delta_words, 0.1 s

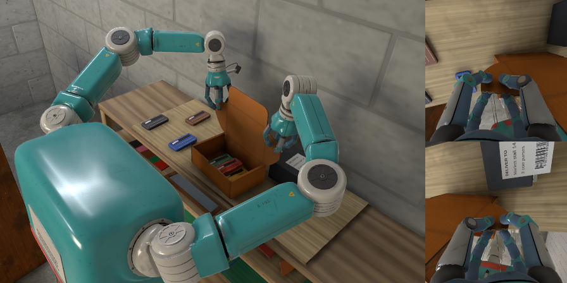R 207 661 870, -12 98 18, -16 16 -97, 17, tips 0 -13 124, 17 0 123, 0 17 123, -17 0 123. L 44 667 1098, 11 98 -17, 98 -14 -15, 19, tips 0 15 123, 17 0 123, 0 -17 123, -17 0 123. Base. Camera 853, 2 60 80, 100 -3 0

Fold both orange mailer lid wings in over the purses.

R left 1 down 3 away 1 tipaway 0 close 10t500506500i495500500m500495500r505500500 L right 1 down 3 near 1 tipaway 0 close 9t500495500i495500500m500505500r505500500
